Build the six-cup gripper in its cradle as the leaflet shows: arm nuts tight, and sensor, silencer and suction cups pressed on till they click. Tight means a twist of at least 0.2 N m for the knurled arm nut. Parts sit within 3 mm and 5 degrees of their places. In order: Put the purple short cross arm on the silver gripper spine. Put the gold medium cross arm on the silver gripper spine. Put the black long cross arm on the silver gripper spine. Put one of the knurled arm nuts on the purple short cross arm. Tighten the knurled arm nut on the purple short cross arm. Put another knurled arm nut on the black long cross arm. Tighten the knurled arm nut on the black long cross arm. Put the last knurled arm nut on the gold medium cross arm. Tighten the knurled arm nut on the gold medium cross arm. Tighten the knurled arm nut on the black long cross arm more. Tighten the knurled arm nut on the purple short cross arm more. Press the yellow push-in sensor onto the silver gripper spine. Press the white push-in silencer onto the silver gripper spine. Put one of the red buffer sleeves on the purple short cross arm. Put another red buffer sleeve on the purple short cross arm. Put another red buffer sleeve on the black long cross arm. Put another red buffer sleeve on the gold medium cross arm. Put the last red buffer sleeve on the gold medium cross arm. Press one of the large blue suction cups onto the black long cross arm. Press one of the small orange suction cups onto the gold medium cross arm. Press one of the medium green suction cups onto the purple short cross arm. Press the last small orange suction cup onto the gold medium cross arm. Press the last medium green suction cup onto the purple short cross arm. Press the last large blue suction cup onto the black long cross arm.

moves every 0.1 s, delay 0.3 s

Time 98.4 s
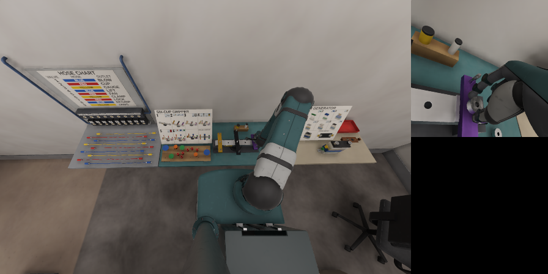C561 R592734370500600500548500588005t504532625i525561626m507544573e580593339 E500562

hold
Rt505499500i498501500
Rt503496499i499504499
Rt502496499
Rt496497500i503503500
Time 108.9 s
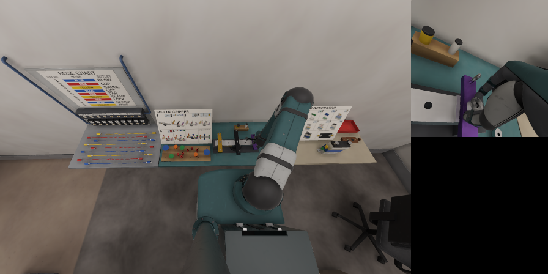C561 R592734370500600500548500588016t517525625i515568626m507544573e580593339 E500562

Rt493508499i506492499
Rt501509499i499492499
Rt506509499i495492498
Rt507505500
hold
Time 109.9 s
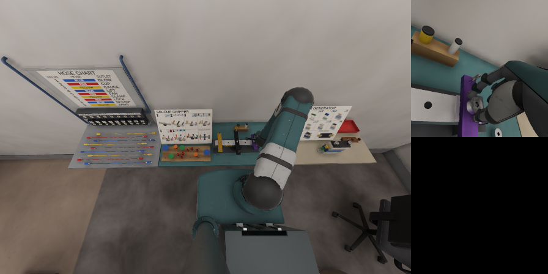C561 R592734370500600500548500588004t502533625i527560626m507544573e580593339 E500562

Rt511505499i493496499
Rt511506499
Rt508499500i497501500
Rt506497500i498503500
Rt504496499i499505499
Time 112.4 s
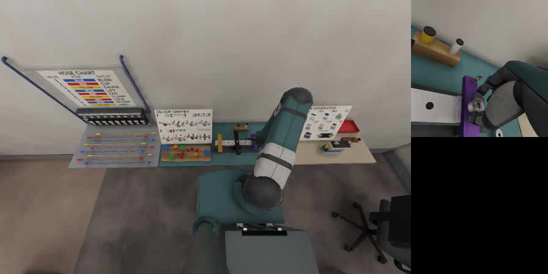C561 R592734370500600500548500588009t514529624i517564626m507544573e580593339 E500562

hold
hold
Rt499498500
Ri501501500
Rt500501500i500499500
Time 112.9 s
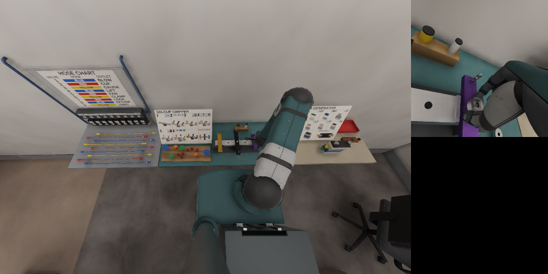C561 R592734370500600500548500588016t517525624i514569626m507544573e580593339 E500562

Rt499500500i500500499
Rm500499501
hold
R500495500t499495500i500505500
R501484500
R509480498500502500500
R525488493500506500500
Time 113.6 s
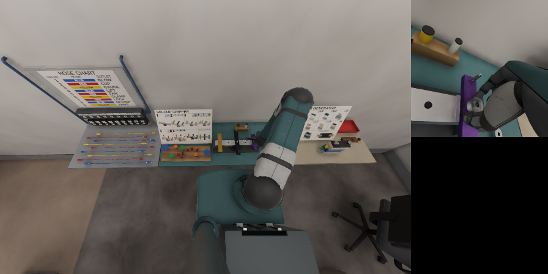C561 R592734370500600500548500588017t516525624i515569625m507543574e580592339 E500562

R539500489500509500500
R546509489500511500500
R547516488500511500500
R545521488500510500500
R541524489500508500500
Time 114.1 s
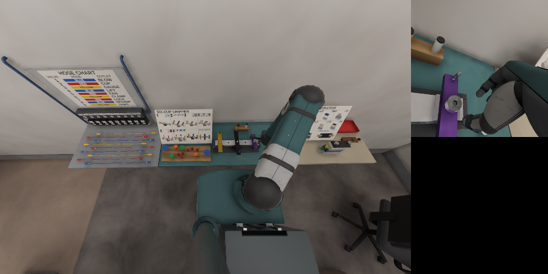C561 R604729367500600500557500582023t515520624i515574625m507543574e588589333 E500562

R532524491500506499500
R520520493500504499500
R509511496
hold
hold
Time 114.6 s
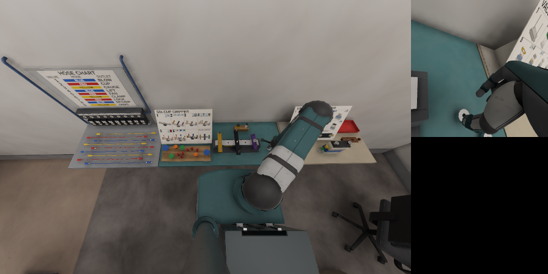C561 R624741362500600500568500573023t515520624i515574625m507543574e598602328 E500562

R501499500500500500500
hold
R500500500
R499505500
R500518500
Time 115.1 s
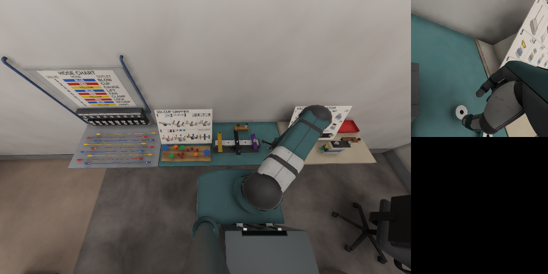C561 R626742361500600500569500572023t515520624i515574625m507543574e599602327 E500562

R500527500
R500528499
R500522499
R500511500
R500503500
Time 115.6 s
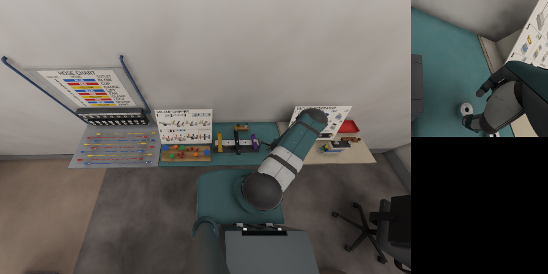C561 R626750361500600500569500572023t515520624i515574625m507543574e599612328 E500562

hold
hold
Rt500506500i500491500
Ri500490500
Ri500495500
Rt500504500i500496500
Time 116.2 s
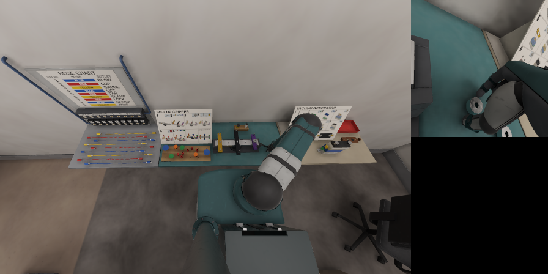C561 R626755361500600500569500572022t515521624i515572625m507543574e599615327 E500562

Rt500504500
Rt500501500i500499500
Rt500503499i501496499m500500499
Rt500504499i501495499m500500497
Rt500506499i501494499
Rm500500497
R499494500m500500497
R498479500m500500497
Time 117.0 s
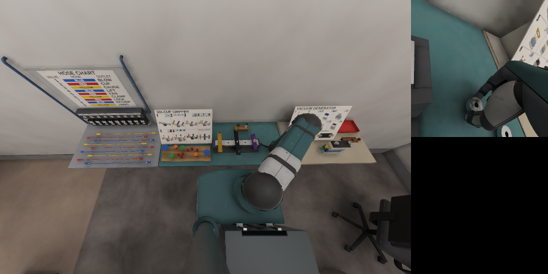C561 R626755361500600500569500572011t515527624i516564625m507543572e599615327 E500562

R496464501500499500500m500500497
R492454501
R484451502500497500500
R471457503499494500500
R460467505499492501500
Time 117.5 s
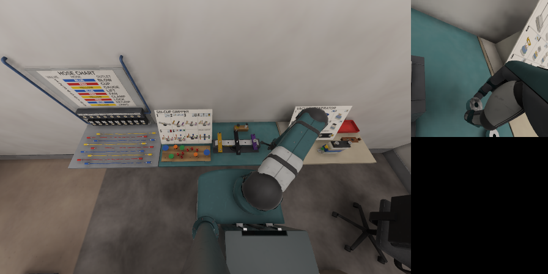C561 R624741362500600501568499573011t515528624i516564626m507544568e598601328 E500562

R451478506500491501500
R446486507500489500500
R445492508500488500500
R444495508500487501500
R443498508499487501500
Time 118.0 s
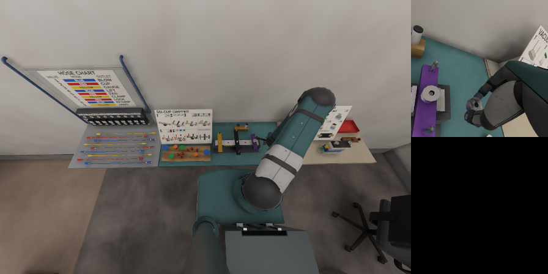C561 R603725364500600500556499583011t515528624i516564626m507544567e586584333 E500562

R443499508500486501500
R443500508500486500500
R445502507500486500500
R453505506500488501500
R466506504500492501500
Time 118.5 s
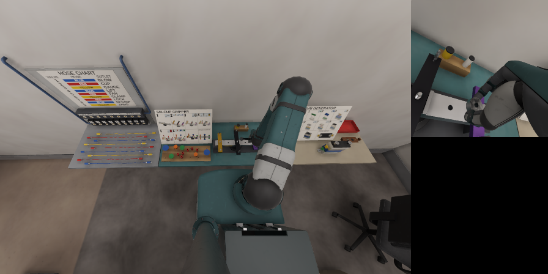C561 R574723368500600500534500594011t515528624i516564626m507544567e568583342 E500562

R482504502500496501500
hold
R498500501t501505499m500501499
hold
hold
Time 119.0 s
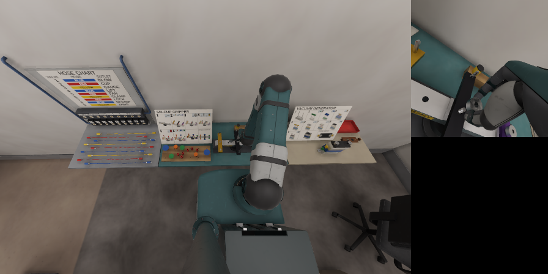C561 R559725369500600500522500598011t515528624i516564626m507544567e558585345 E500562

R500507500
R500514500
R500517500
R500516500
R500510500
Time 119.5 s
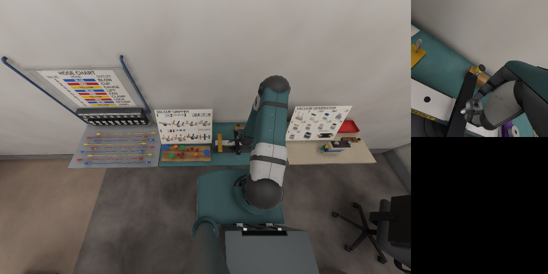C561 R559728370500600500522500598011t516528624i516564626m507545566e558588346 E500562

R500504500
hold
hold
Rt501503499i500497499
Rt501500500i500500501
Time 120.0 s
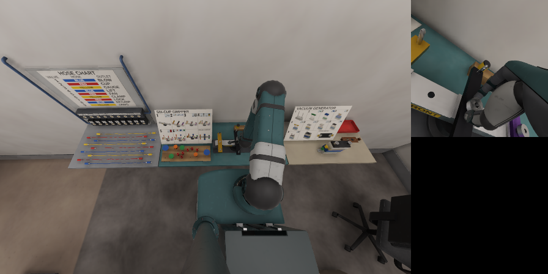C561 R559733370500600500522500598011t515528624i515564626m507544566e558592348 E500562

Rt500498500i500502500
Rt500496500i500504500
Rt500490500i500511499m500500502
Rt500490500i500513500m500498504
Ri500509500m499500505
Rt500497500m499500505
hold
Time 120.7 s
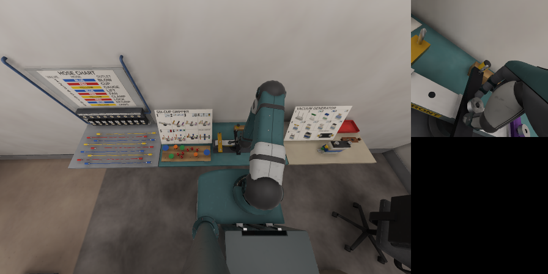C561 R559733370500600500522500598025t515519624i515574626m507544568e558592347 E500562

Rm500500503
R500499500498500500500
R500497500495500501500
R500495501491500502500
R500495501487500503500
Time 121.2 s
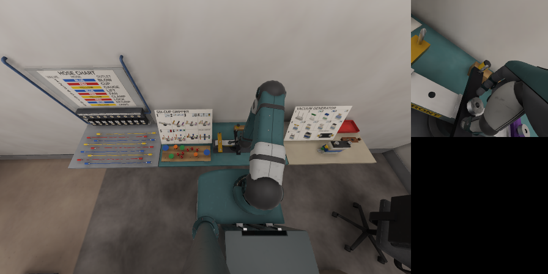C561 R559733369499600499522501598030t515516624i515578626m506544574e558592347 E500562

R500494501485499503500
R500493500485499503500
R500494500486500503500
R500495501489500503500
R502497497493501502500
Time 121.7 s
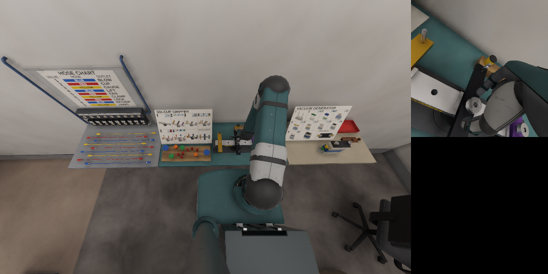C561 R558730369495597476520524595030t515516624i515578626m506544574e557584345 E500562

R505498491497502501500
R506499487499502500500
R506500487500502500500
R506501486500502500500i500495500
R505501483499502500500
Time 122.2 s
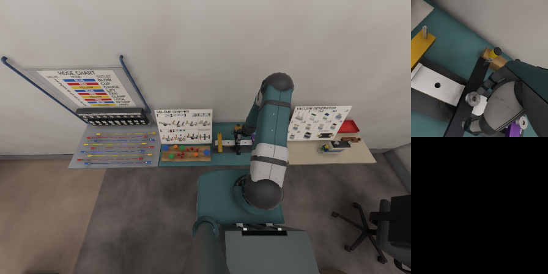C561 R560728366492593466522535591032t515516624i515582626m506544574e559582344 E500562

R500501484i500492499
R492501488500499500500i500493499
R487500494500497500500i500499500
R487500500500496500500i500501500
R488500504500496500500i500502500
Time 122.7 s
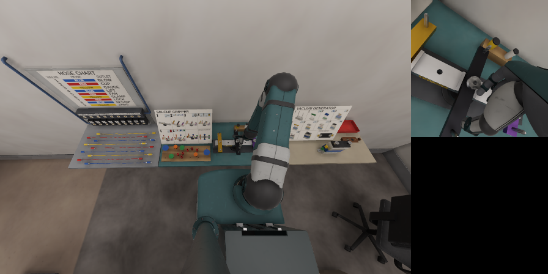C561 R560729359491593466524536590029t515516624i515576625m506544574e560581344 E500562

R489501506500497500500
R490501509500497500500i500505501
R492501512500497500500
R494501515500498500500i500507501
R497500517500499500500i500508501
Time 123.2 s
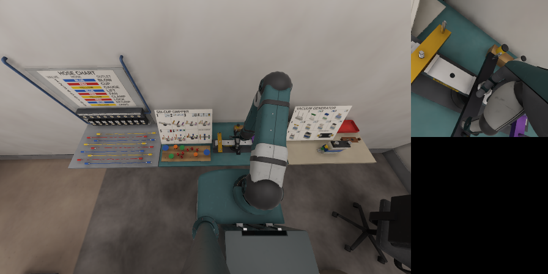C561 R554729360493593465518536592028t515516624i515574625m506544574e555581345 E500562

R502500515500500500500
R509500508500502500500i500499500
R512500502500503500500
R511500498500503500500i500497499
R510500496500503500500
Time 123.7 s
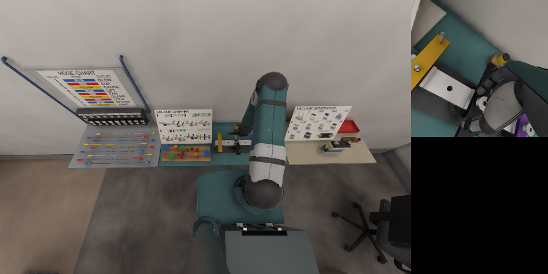C561 R555729367493593465517536592031t515516624i515581626m506544574e555582345 E500562

R510500495500503500500
R510500492500503500500i499496500
R509500489500502500500i499495500
R507500486500502500500i499493500
R505500483500503500500i500492500
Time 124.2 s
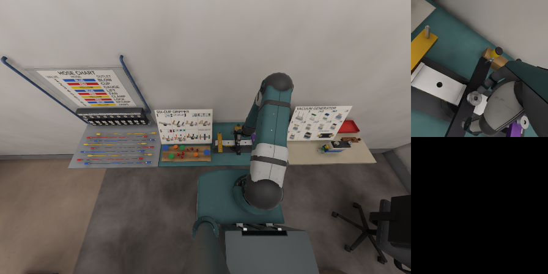C561 R560729365491593465522536591032t515516624i515582625m506544574e559582344 E500562

R500500484499501500500i501491500
R492500488499498500500
R487500495500497500500i500501500
R487500500500496500500i500503500
R488500504500496500500
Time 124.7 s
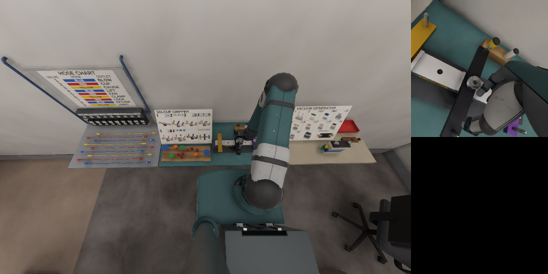C561 R560729359491593465523536590028t515516624i515574625m506544574e560581344 E500562

R489501506500497500500i500504500
R490501509500497500500
R492501512i500506500
R495501515500498500500
R497500517500498500500i500508501
